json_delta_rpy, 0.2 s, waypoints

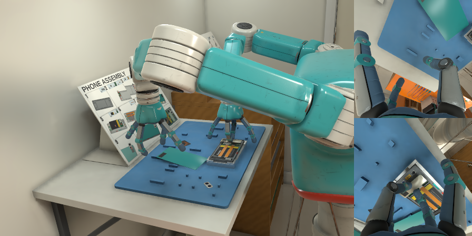R 336 -57 48, 0 0 -100, 1 100 0, 8, tips 0 -12 122, 75 0 122, 0 10 122, -75 0 122. L 481 207 126, 0 1 -100, -22 -98 -1, 59, tips 0 36 123, 96 0 108, 0 -37 124, -96 0 109. Base. Camera 83 892 480, 40 -85 -33, -91 -39 -9

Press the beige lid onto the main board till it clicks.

{"right": {"position": {"x": 0.1, "y": 1.3, "z": -1.4}, "grip": 0.00, "thumb": {"thumb_x": 0.0, "thumb_y": 5.5, "thumb_z": -2.1}, "index": {"index_x": 0.4, "index_y": 0.0, "index_z": 0.2}, "middle": {"middle_x": 0.0, "middle_y": -7.0, "middle_z": -3.0}, "ring": {"ring_x": -0.6, "ring_y": 0.0, "ring_z": -0.4}}, "left": {"position": {"x": 0.0, "y": 0.0, "z": -0.1}, "grip": 0.46, "thumb": {"thumb_x": 0.0, "thumb_y": -0.1, "thumb_z": 0.0}, "index": {"index_x": 0.3, "index_y": 0.0, "index_z": -0.2}, "middle": {"middle_x": 0.0, "middle_y": -0.5, "middle_z": -0.1}, "ring": {"ring_x": -0.3, "ring_y": 0.0, "ring_z": -0.3}}}
